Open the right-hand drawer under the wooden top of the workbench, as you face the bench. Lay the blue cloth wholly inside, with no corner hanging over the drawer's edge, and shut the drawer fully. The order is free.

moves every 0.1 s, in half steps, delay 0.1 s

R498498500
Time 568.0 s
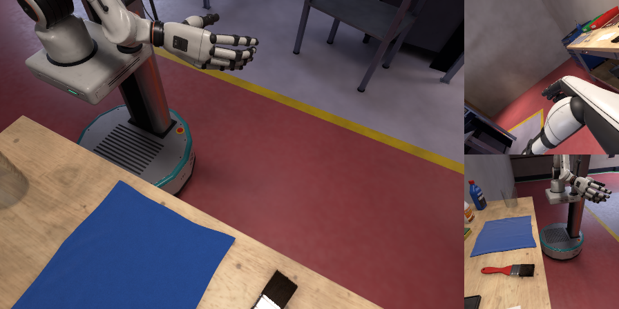C557 R498623441573526563565501424136t521485675i530648677m506649678r482650673l460647646e373531460

R495500495494500501500t500506501i500494501m500494500r500494500l500496502
R492504487484502504500t500511501i500489501m500488500r500488500l500492504
R487510477475504509500t500511501i500488501m500488500r500488500
R484514470465504512500t500512500i500489500m500488500r500488500
R484514466459502513500t500512500i500489500m500488500r500488500l501497502
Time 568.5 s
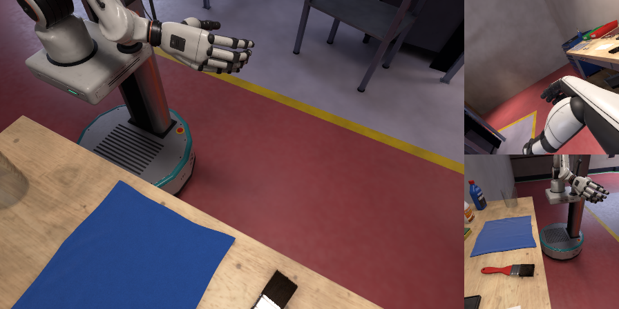C557 R496625437573538557564493424119t521496677i530636678m506637678r482637673l460640650e371530461

R484516466458502515500t500512500i500490500m500488500r500488500l501496502
R483518464458502517500t500512500i500489500m500488500r500488500
R483518464458500519500t500512500i500489500m500488500r500488500l500494503
R484518466458498521500t500510500i500489500m500488500r500488500l500492503
R484518466458496521500t500510500i500489500m500488500r500488500l500491503
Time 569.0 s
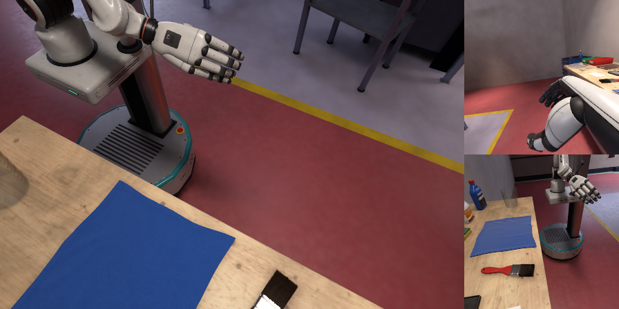C557 R492633424563570533567472432077t521517677i530616678m506615678r482615673l461630654e365529465

R486518466460496521500t500509500i500489500m500490500r500495500l500490501
R487518463461494523500t500508500i500495500m500495500r500495500l499492500
R486520466461492525500t500498500m500499500r500496500l499492499
R485520464463492527500t500506499i500494499m500497499l500490499
R488520465465492527500t500501500i500498500m500499500l500500499
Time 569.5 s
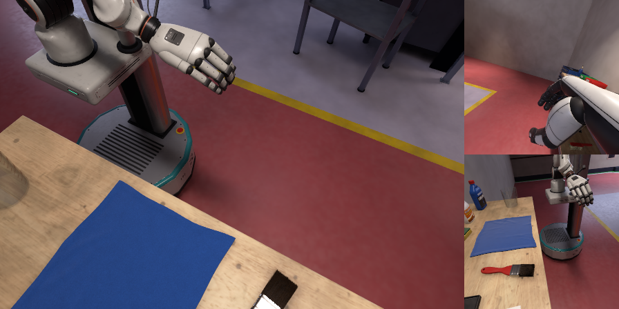C557 R488639414546588510577466447061t521524677i530607678m506607678r482606673l461615655e364529466

R487522463465490529500t500505500i500497500m500498500l500498500
R487522463466488530500t501513498i500494499m500496499l500497500
R487520463467488530500t500501500i500501500m500501500
R488522465467486530500t500497500m500501500
R488522465470484532500
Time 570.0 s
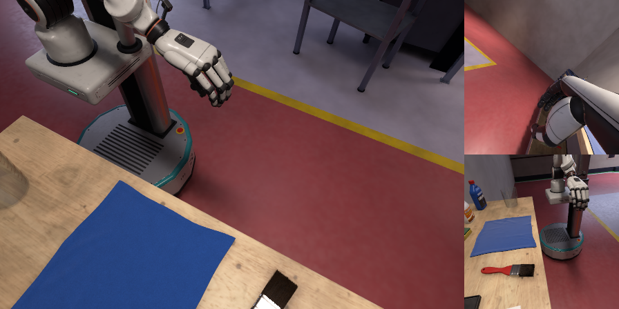C557 R483647401518596480592477468052t522531676i530604678m506605677r482606673l461609655e369530463

R487524463470484534500
R487524461472484536500
R487524463474484535500
R488522465476482535500
R487524463478480537500
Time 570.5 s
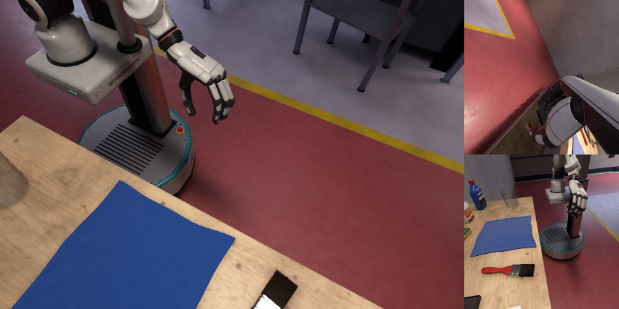C557 R479655390491590457599503487055t521528676i530605678m506605677r482606673l461609655e378532458

R485526464481480539500
R485528464481480539500
R488528465481480539500
R487530463483480540500
R485528464487480540500
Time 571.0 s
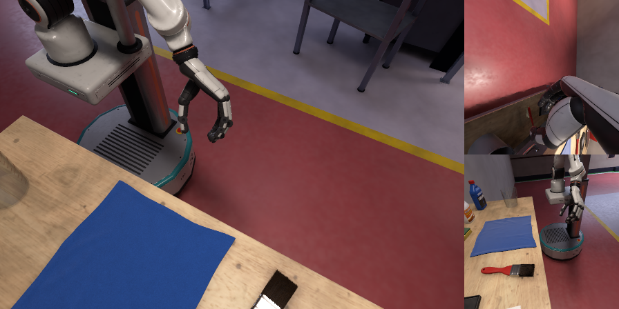C557 R475661380472575440593536500055t521528676i530605678m506605677r482606673l461609655e388536454

R483530462489478542500
R485528462489480540500
R485530462489480542500
R483530462493480541500
R483530462495482541500
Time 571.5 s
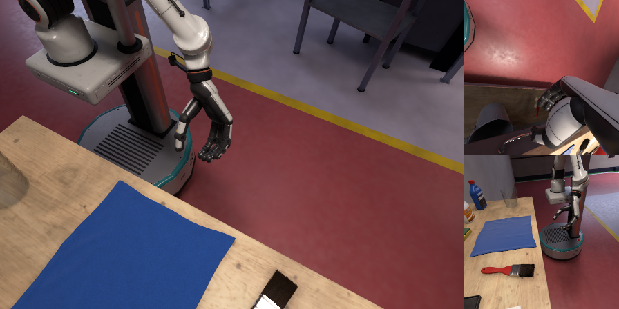C557 R470670367458552426568572513055t521528676i530605678m506605677r482606673l461609655e404546445

R483528460495482541500
R483528462497482539500
R483530462501484540500
R483528462503486538500
R483528462502486536500
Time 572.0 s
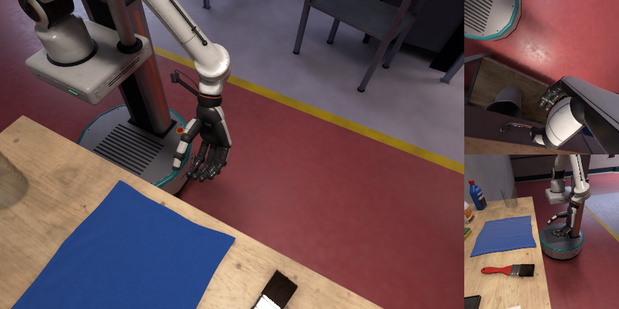C557 R466676357454536419536591520055t521528676i530605678m506605677r482606673l461609655e414556439

R484522468504488530500
R489518475503490524500
R492510485502494516500
hold
hold
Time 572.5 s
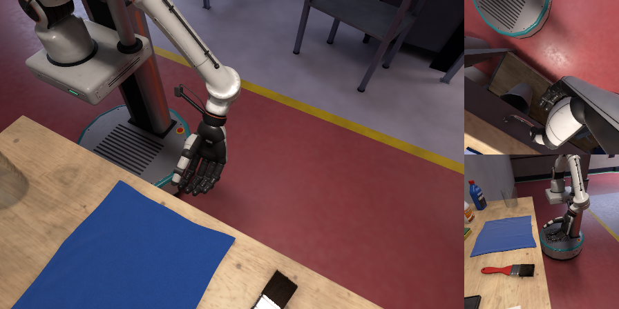C557 R463681350454528416513596525055t521528676i530605678m506605677r482606673l461609655e422567433

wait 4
R498498498
hold
R498498500
hold
hold
R489508491494500503500t500502501i500496500m500497501r500496500l500496500
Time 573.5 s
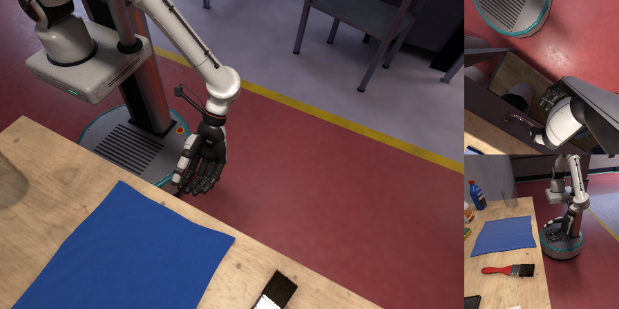C557 R463681350454528416513596524055t521528676i530605678m506605677r482606673l461609655e422567433

R477518479489500507500t500504501i500495500m500496501r500495500l500495500
R466528470483502510500t500504500i500494500m500495500r500495500l500495500
R463530464481500508500t500505500i500494500m500494500r500495500l500495500
R463526460485498508500t500505500i500494500m500494500r500495500l500495500
R467516458491498505500i500494500m500495500r500495500l500495500
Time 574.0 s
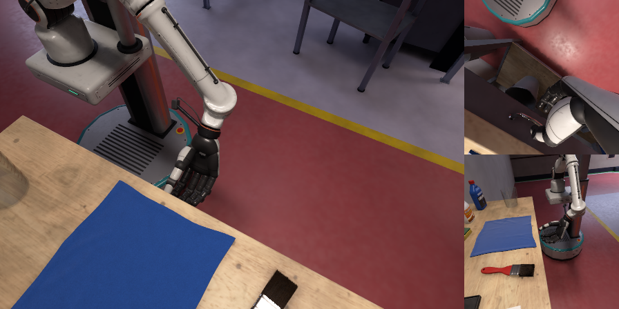C557 R455687341452512413506599511041t522534677i530596678m506597678r482598673l461601655e424574429

R473508459494500503500t500505500i500494500m500494500r500495500l500495500
R477502463t500505500i500494500m500494500r500495500l500495500
R480500470498498500500t500505500i500494500m500494500r500495500l500495500
R485498480498498500500t499505500i500494500m500494500r500495500l500495500
R493498489t499505500i500494500m500494500r500495500l500495500
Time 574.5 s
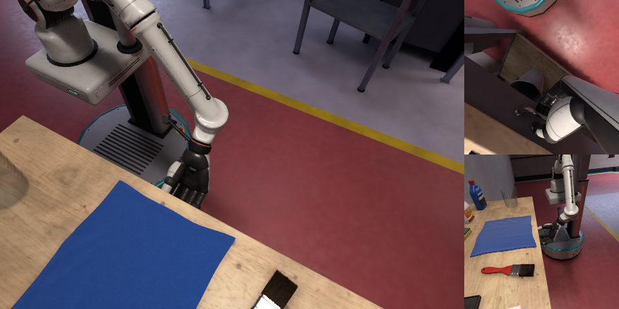C557 R450688332452509413504600508026t522541677i530588678m506589678r482590673l461594655e423576425

Rt500506500i500494500m500494500r500495500l500495500
Rt500506500i500494500m500494500r500495500l500495500
Rt500506500i500494500m500494500r500495500l500495500
Rt500506500i500494500m500494500r500495500l500495500
Rt500506500i500494500m500494500r500495500l500495500
